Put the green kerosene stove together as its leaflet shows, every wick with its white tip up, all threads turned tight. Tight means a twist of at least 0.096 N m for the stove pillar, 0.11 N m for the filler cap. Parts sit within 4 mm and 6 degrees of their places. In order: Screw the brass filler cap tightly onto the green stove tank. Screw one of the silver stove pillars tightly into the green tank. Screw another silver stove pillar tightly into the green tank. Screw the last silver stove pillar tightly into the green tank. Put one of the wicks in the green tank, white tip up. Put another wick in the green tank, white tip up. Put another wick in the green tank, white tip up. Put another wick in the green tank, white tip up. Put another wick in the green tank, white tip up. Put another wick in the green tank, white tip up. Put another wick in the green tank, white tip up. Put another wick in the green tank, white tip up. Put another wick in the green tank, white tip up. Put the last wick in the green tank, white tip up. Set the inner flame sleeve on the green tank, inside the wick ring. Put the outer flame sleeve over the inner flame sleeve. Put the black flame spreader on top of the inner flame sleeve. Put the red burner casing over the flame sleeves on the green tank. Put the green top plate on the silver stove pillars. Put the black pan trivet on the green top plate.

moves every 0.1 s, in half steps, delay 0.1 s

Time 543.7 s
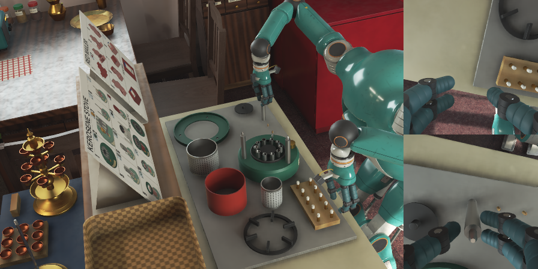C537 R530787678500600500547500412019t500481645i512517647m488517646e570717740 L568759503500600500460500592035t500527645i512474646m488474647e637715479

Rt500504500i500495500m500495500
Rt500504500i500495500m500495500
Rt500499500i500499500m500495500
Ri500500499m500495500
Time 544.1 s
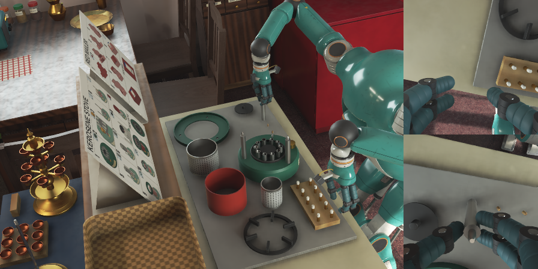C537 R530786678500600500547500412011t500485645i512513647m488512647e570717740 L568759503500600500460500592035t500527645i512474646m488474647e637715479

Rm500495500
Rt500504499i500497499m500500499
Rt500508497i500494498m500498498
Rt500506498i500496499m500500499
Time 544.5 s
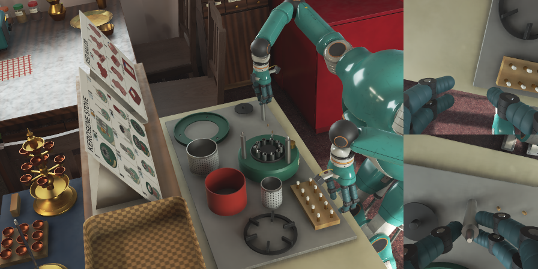C537 R530786678500600500547500412010t500484645i512513646m488510647e570717740 L568759503500600500460500592035t500527645i512474646m488474647e637715479

R500492500500492500500i500496499m500498499
R500480500500478500500t500505499i500495499m500497499
R501470486500460500500
R503470460500440500500t500506498i500494498
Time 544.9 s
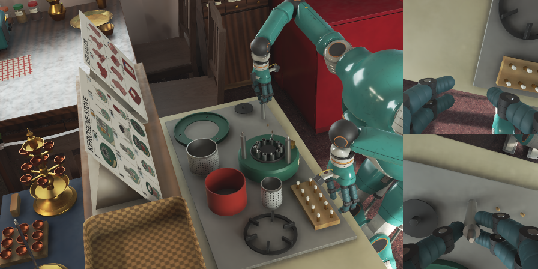C537 R530784678500600500557500418009t500485645i512513647m488510646e570717740 L568759503500600500460500592035t500527645i512474646m488474647e637715479

R505472440500426500500t500506498i500493498m500496499
R505474434500424500500t500507497i500493497m500496498
R505476434500424500500t500508497i500492497m500495498e437514463
R505474434500422500500
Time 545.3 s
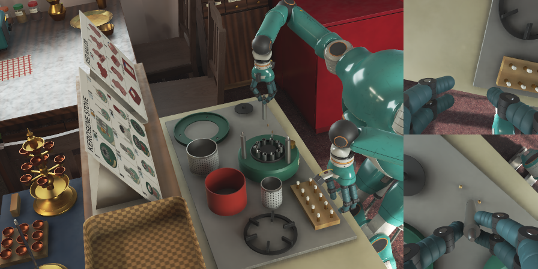C537 R531778665500600500592500460008t500485645i512512647m488509646e556721733 L568759503500600500460500592035t500527645i512474646m488474647e637715479

R507474434500422500500
R507476432500422500500
R505474432500422500500
R505474432500422500500e443506435
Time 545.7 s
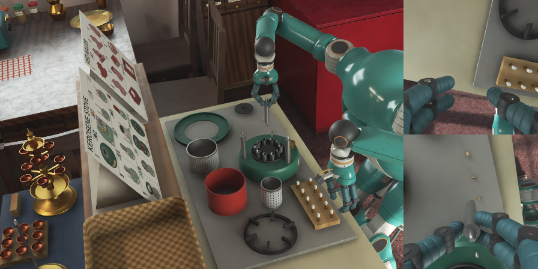C537 R532772650500600500598500519008t500486645i512512647m488509646e542724721 L568759503500600500460500592035t500527645i512474646m488474647e637715479

R505476434500424500500e449504434
R505478436500424500500e453506430
R507482438500422500500e459506433
R506488444500424500500e466508441
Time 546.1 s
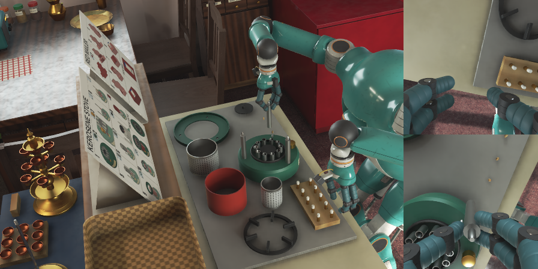C537 R534767636500600500571500571008t500486645i512512647m488509646e532725707 L568759503500600500460500592035t500527645i512474646m488474647e637715479

R503496456500434500500e476508452
R502506474500450500500e484512471
R501508488500470500500e493508487
R500506496500488500500
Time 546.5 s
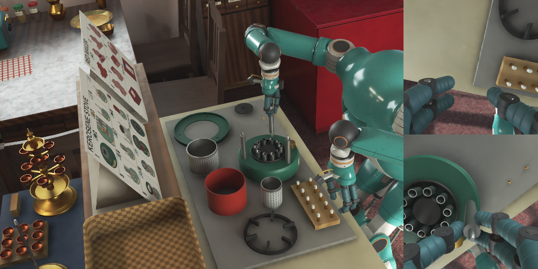C537 R534767628500600500533500594008t500486645i512512647m488509646e528727699 L568759503500600500460500592035t500527645i512474646m488474647e637715479

hold
hold
hold
R502500502
R502504502i500491496m500496499
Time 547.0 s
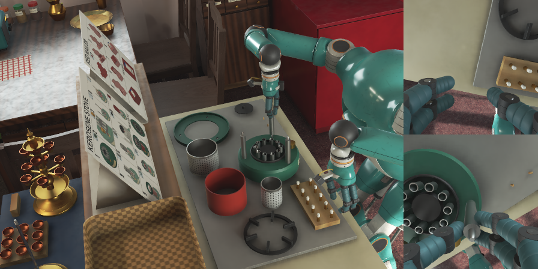C537 R534767627500600500531500595008t500486645i512512647m488509646e528727699 L568759503500600500460500592035t500527645i512474646m488474647e637715479

R504508504
R502512502
R502512500
R502510498
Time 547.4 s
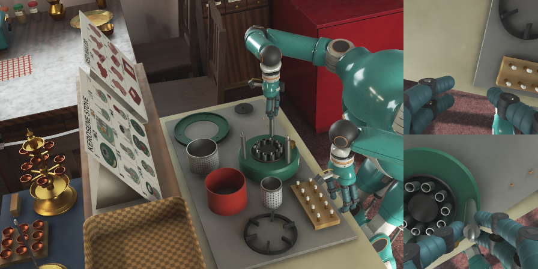C537 R535769628500600500531500595008t500486645i512512646m488509646e528728700 L568759503500600500460500592035t500527645i512474646m488474647e637715479

R500500500
hold
hold
hold
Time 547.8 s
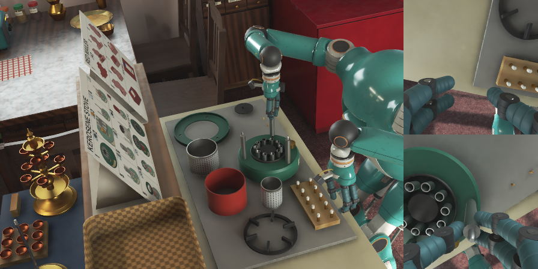C537 R535769628500600500531500595008t500486645i512512646m488509646e528728700 L568759503500600500460500592035t500527645i512474646m488474647e637715479

R500498500
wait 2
R500492500
R500486500
hold
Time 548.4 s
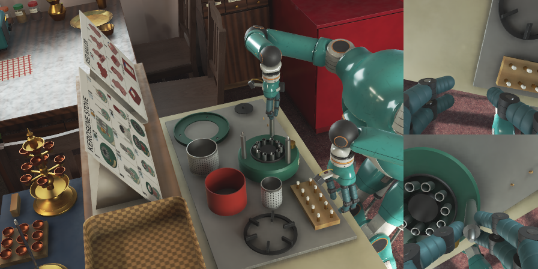C537 R535768628500600500531500595008t500486645i512512646m488509646e528727700 L568759503500600500460500592035t500527645i512474646m488474647e637715479

hold
hold
R502502500
R502506498
R502510498
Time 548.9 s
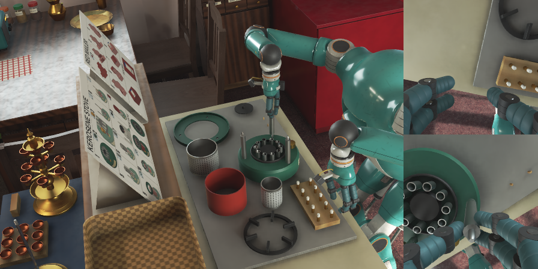C537 R535768628500600500531500595008t500486645i512512646m488509646e528728700 L568759503500600500460500592035t500527645i512474646m488474647e637715479

R502510498
R500510500
R498512500
R498512500
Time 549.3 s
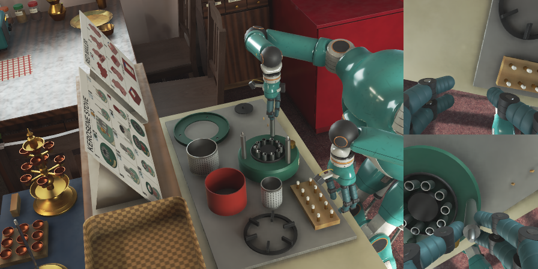C537 R535771627500600500531500595008t500486645i512512646m488509646e528729700 L568759503500600500460500592035t500527645i512474646m488474647e637715479

R500508500
R500498500
R500498500
hold
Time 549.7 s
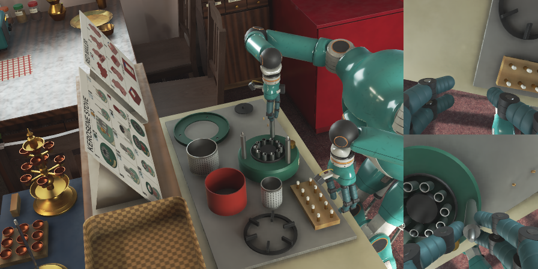C537 R535771627500600500531500595008t500486645i512512646m488509646e528729700 L568759503500600500460500592035t500527645i512474646m488474647e637715479

hold
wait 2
R500500498500546500500t500508497i500491496
R500500498500594500500i500490496
R500500498498612500500
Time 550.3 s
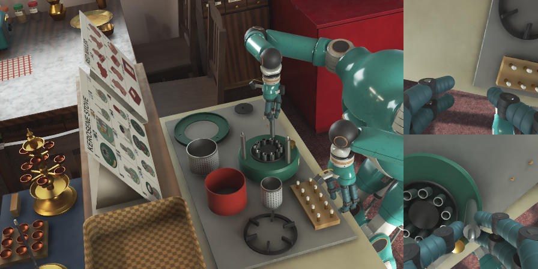C537 R535771627500600500561500579008t500486645i512512646m488509646e528728700 L568759503500600500460500592035t500527645i512474646m488474647e637715479

R500500496498612500500t500509497e502484502
R500500496500612500500
R500500496500612500500
R500500496498612500500e506480502
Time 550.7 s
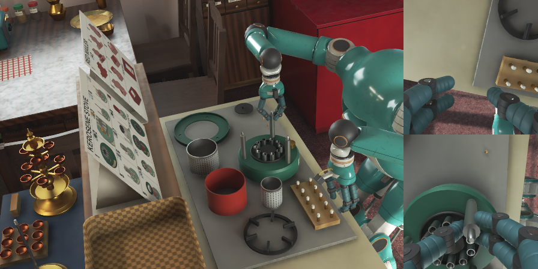C537 R535771627500600501600500506007t500486645i512512646m488508646e529725700 L567759503500600500460500592035t500527645i512474646m488474647e637714479

R500500496498612500500
R498500496498612500500
R498500496498612500500
R498500496498612500500e504486500
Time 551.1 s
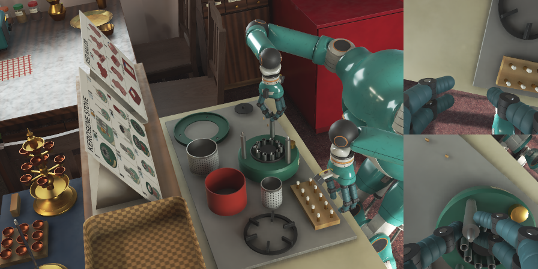C537 R534771627500600500571500429007t500485645i512511646m488508646e530722701 L568759503500600500460500592035t500527645i512474646m488474647e637715479

R498500496500614500500
R498500496498612500500
R498500496498612500500e506482502
R498500498498612500500
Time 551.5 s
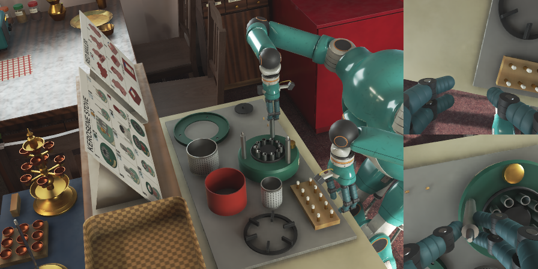C537 R534771628500600501493501400007t500485646i512510646m488508646e531719702 L568759503500600500460500591035t500527645i512474646m488474647e637714479

R498500498498612502500
R498500498498612502500
R498500498498612500500e506486502
R498498498498614500500
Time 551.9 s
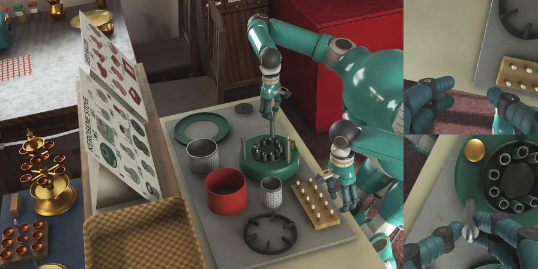C537 R534771628500600500421500439007t500485646i512510646m488508646e532716702 L568759503500600500460500592035t500527645i512474646m488474647e637714479

R498498498498612502500i500492497m500499499
R500500498498612502500e506484498
R500500498498612500500
R498498498498612500500
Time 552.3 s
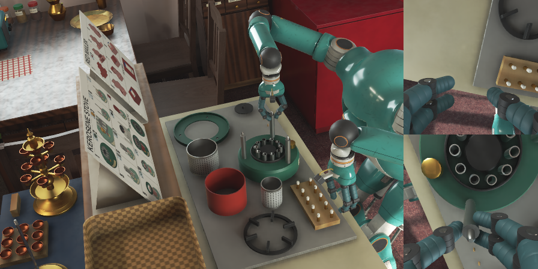C537 R535771628500600500402500519008t500485646i512511646m488509646e533713703 L568759503500600500460500591035t500527645i512474646m488474647e637714479

R498498498500612500500e506482498
R500500498500612502500
R500498498500606502500
R498498498500566500500
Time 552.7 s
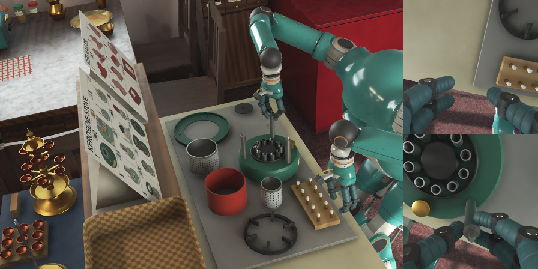C537 R535771628500600500448500586008t500486645i512511646m488509646e534710702 L568759503500600500460500592035t500527645i512474646m488474647e637715479

R498500500500524500500
hold
hold
R498500500500498500500t500507497i500493497
R498500500500496500500t500502499i500497499m500499500
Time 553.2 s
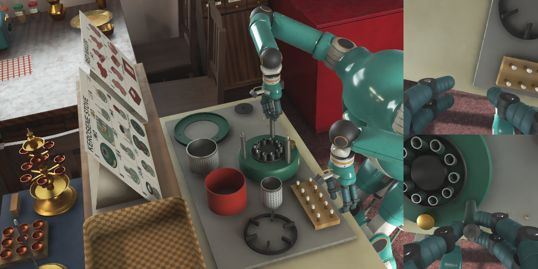C537 R535771628500600500458500591008t500486645i512511646m488509646e534710702 L568759503500600500460500592035t500527645i512474646m488474647e637715479

R498500500500496500500t500499500i500501500m500501500
R498500500500496500500t500498500i500502500m500502500
R496500496500496500500t500497500i500503500m500504500
R496500494500488500500t500496500i500504500m500505500
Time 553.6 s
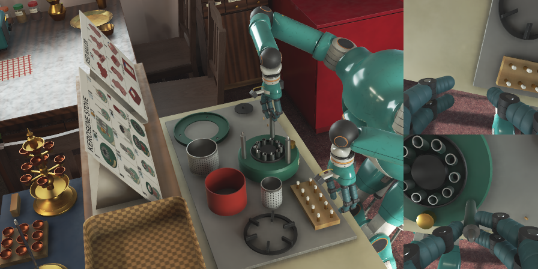C537 R535771628500600500455500589012t500483646i512513647m488511646e534710702 L568759503500600500460500592035t500527645i512474646m488474647e637715479

R498500496500448500500t500495500i500507500m500510500
R498500500500406500500t500497500m500510500e498506500
R500500502500388500500m500508500
R502500502500384500500m500502500
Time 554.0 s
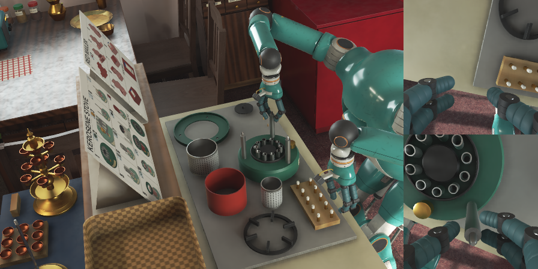C537 R534771627500600500419500558024t500479646i512519647m488521646e533712702 L568759503500600500460500592035t500527645i512474646m488474647e637715479

R502500502502382500500m500499500
R500500500502382500500
R500500500500384500500e498508502
R500500502500384500500
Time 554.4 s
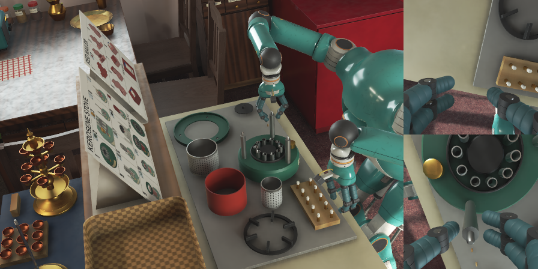C537 R535771627500600500407500464025t500479646i512520647m488521646e532715702 L568759503500600500460500592035t500527645i512474646m488474647e637715479

R500500502500382500500
R498502500502384500500
R498500500502384500500e494514498
R498500500500384500500
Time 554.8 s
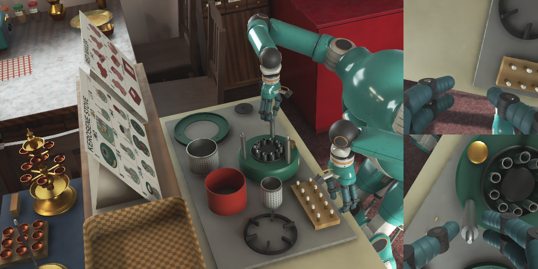C537 R534771628500600500459500409025t500479646i512520647m488521646e531718702 L568759503500600500460500592035t500527645i512474646m488474647e637715479

R500500500500384500500e498508500
R500500500502384500500
R500500500502384500500
R498502500502384500500
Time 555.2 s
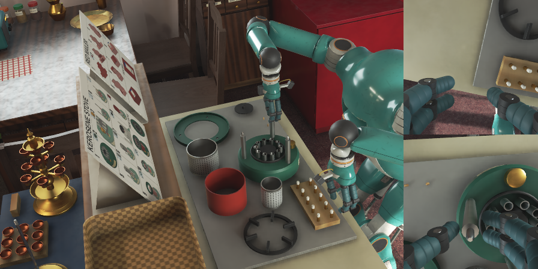C537 R534771628500600500554500416025t500479646i512520647m488521646e530721702 L568759503500600500460500592035t500527645i512474646m488474647e637714479

R498500500500382500500e496514496
R498500498500384500500
R500500500502384500500
R500500498502384500500e496508498
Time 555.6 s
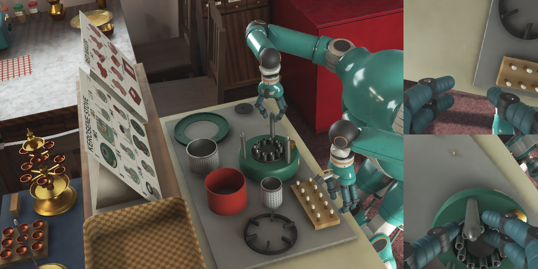C537 R534771627500600500597500478025t500479646i512520647m488521646e529725701 L568759503500600500460500592035t500527645i512474646m488474647e637715479

R500500498500382500500
R500500498500390500500
R500500500500434500500
R500500500500478500500
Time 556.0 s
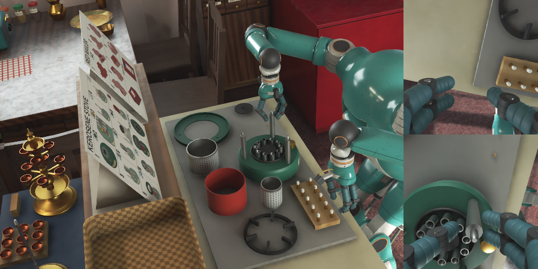C537 R534771627500600500583500556025t500479646i512520647m488521646e528727700 L568759503500600500460500592035t500527645i512474646m488474647e637715479

hold
hold
Rt500505500i500495500m500495500
hold
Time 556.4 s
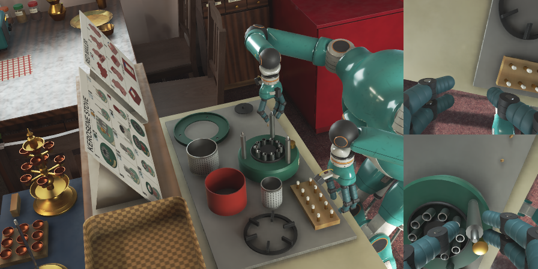C537 R534771627500600500581500559023t500480646i512520647m488520646e528727700 L568759503500600500460500592035t500527645i512474646m488474647e637715479

Rt500505500i500495500m500495500
Rt500505500i500495500m500495500
Rt500505500i500495500m500495500
Rt500505500i500500499m500495500
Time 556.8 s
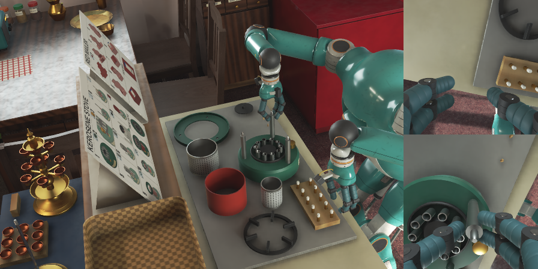C537 R534771627500600500581500559010t500487646i512515647m488514647e528727700 L568759503500600500460500592035t500527645i512474646m488474647e637715479

Rt500501499i500498499m500499499
Rt500504498i500495498m500497499
Rt500507497i500492498m500495498
hold
R500500500500524500500
R500500502500566500500
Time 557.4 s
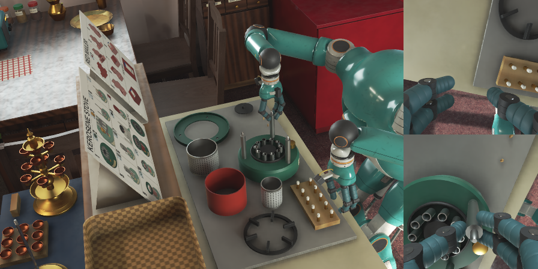C537 R534771627500600500588500547009t500488645i512514647m488513646e528727700 L568759503500600500460500592035t500527645i512474646m488474647e637715479

R500500502500596500500e506482504
R500500502500608500500
R500500502500610500500
R500500502498608500500
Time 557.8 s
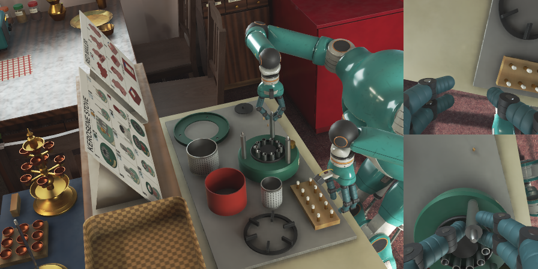C537 R534771628500600500595500469008t500488645i512514647m488512646e529724701 L568759503500600500460500592035t500527645i512474646m488474647e637715479

R502500502498608500500t500507497m500495498
R502500500500608500500e506480504
R502500500500608500500t500508497
R502498500498608500500
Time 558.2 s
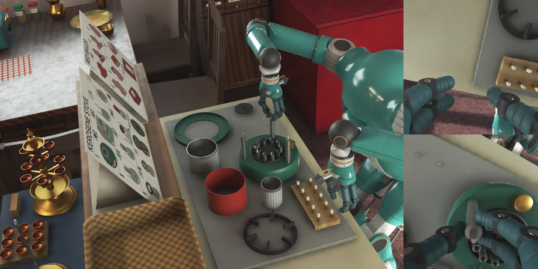C537 R534771628500600500551500414008t500487645i512513647m488512646e531721702 L568759503500600500460500592035t500527645i512474646m488474647e637715479

R502498500498608500500t500509496
R502500498500610500500t500510496i500493497m500495498
R502500498500608500500e504484500
R502498496498608500500
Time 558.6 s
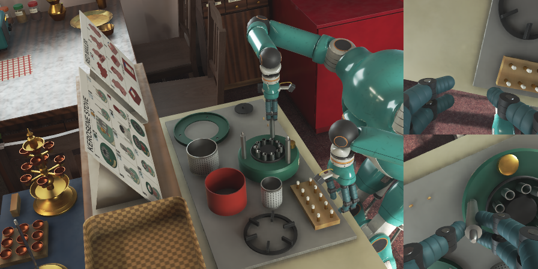C537 R535771629500600500462500407008t500487645i512513646m488512646e531718703 L568759503500600500460500591035t500527645i512474646m488474647e637714479

R502498496498608500500
R500498496498608500500e506482498
R500498496500608502500
R500498496500608502500
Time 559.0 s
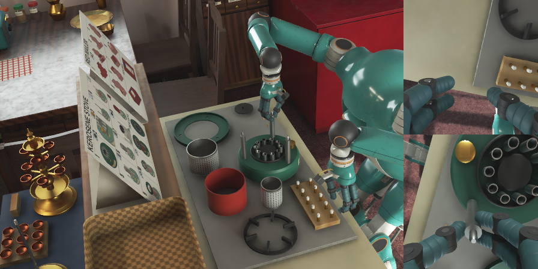C537 R535771628500600501411500455008t500487645i512513646m488512646e532715702 L568759503500600500460500592035t500527645i512474646m488474647e637715479

R498498494498608500500
R498498494498608500500
R498498496498608502500e504486496
R496498496498608502500
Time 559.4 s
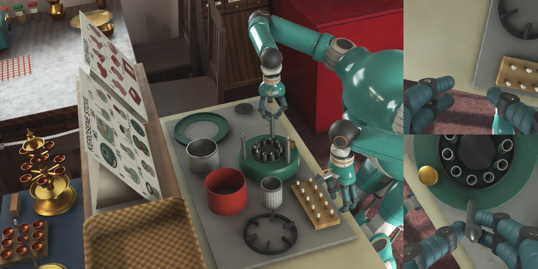C537 R536771628500600500406500535008t500487645i512513646m488512646e533713702 L568759503500600500460500592035t500527645i512474646m488474647e637715479

R496498496498608500500e506482496
R496498496500608500500
R496498498500584500500
R496498498500540502500
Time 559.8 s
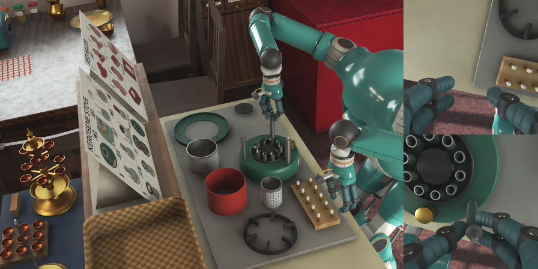C537 R535771627501600500455500589008t500488645i512513646m488512646e534710702 L568759503500600500460500592035t500527645i512474646m488474647e637715479

hold
hold
R498498500500498500500t500507497i500495499m500496499
R498498500500496500500t500502499i500498499m500499499
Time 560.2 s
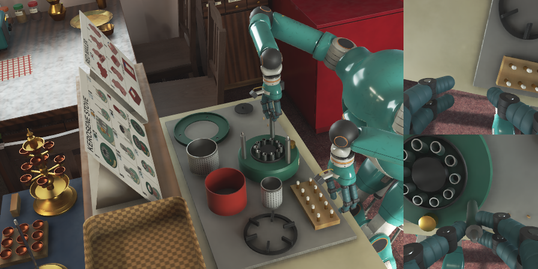C537 R535771627500600500460500591008t500488645i512514647m488512646e534710702 L568759503500600500460500592035t500527645i512474646m488474647e637715479

R498498500500494500500t500499500i500501500m500501500
Rt500498500i500502500m500502500
R496498500500496500500t500497500i500503500m500503500
R494500500500488500500t500496500i500504500m500504500
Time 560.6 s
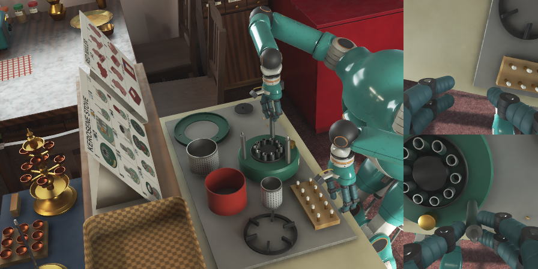C537 R535771627500600500457500590013t500485646i512516647m488515646e534710702 L568759503500600500460500592035t500527645i512474646m488474647e637715479

R496500500500452500500t500493500i500505500m500507500
R500500500500414500500m500507500
R502502502500396500500m500503500e498510502
R500502502500392500500
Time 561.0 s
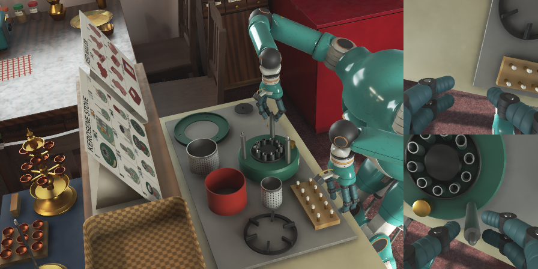C537 R535771627500600500416500554025t500479646i512520647m488521646e533712702 L568759503500600500460500592035t500527645i512474646m488474647e637715479

R500500500500392500500
R500500500502392500500
R500500502502392500500e496510500
R500500502500392500500
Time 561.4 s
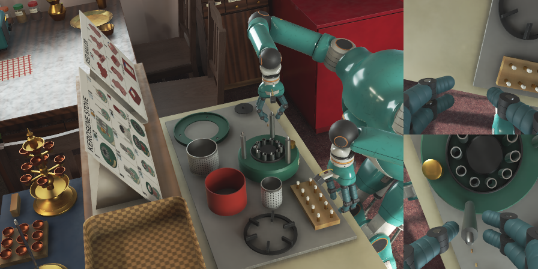C537 R534771627500600500403500475025t500478646i512521647m488521646e532715702 L568759503500600500460500592035t500527645i512474646m488474647e637715479

R500500502500392500500
R500500502502392500500e496510500
R500500500502392500500
R498500500500392500500
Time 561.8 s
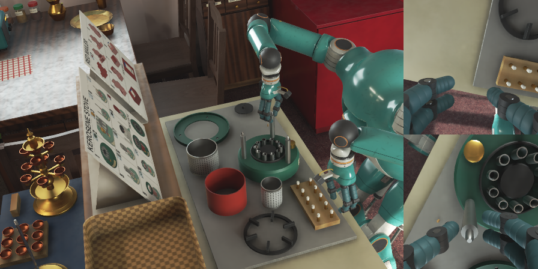C537 R534771628500600500452500412025t500478646i512521647m488521646e531717702 L568759503500600500460500591035t500527645i512474646m488474647e637714479

R498500500500392500500e498510502
R498500500502392500500
R500500500502392500500
R500500498500392500500
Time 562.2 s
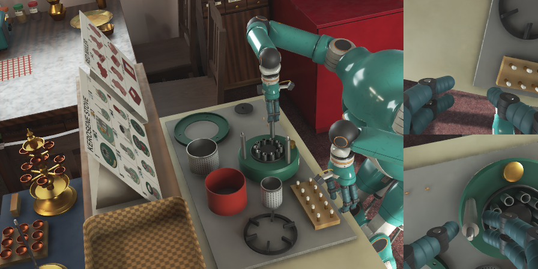C537 R534771628500600500531500405025t500478646i512521647m488521646e530720702 L568759503500600500460500592035t500527645i512474646m488474647e637715479

R500500500500392500500e498508498
R498500500502392500500
R498500500502392500500
R500500498500390500500
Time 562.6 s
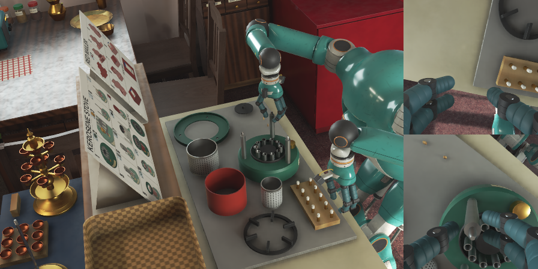C537 R534771627500600500595500468025t500478646i512521647m488521646e529723701 L568759503500600500460500592035t500527645i512474646m488474647e637715479

R500500498500392500500e496512498
R500500500502392500500
R500500500502392500500
R500502498500400500500
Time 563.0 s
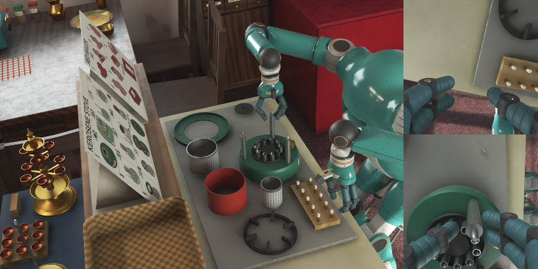C537 R534771627500600500588500547025t500478646i512521647m488521646e528727700 L568759503500600500460500591035t500527645i512474646m488474647e637715479

R500500500500438500500e498504500
hold
hold
hold
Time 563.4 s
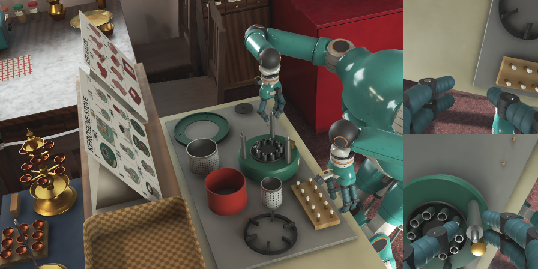C537 R534771627500600500578500562025t500478646i512521647m488521646e528727700 L568759503500600500460500592035t500527645i512474646m488474647e637715479

R500500500500500500500t500505500i500495500m500497501
Ri500494500m500496501
Rt500506500i500494500m500495500
Rt500506500i500494500m500494500
Rt500505500i500494500m500494500
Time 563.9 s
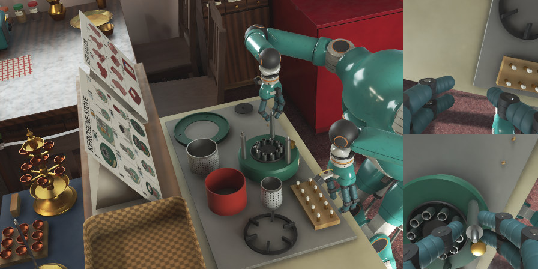C537 R534771627500600500578500562013t500485646i512515647m488516647e528727700 L568759503500600500460500592035t500527645i512474646m488474647e637715479

Rt500505500i500499500m500494500
Rt500502499i500497499m500498499
Rt500505498i500494498m500496498
Rt500507497i500492497m500494497
Rt500507497
R500500498500508500500t500507497m500493498
R500500500500546500500
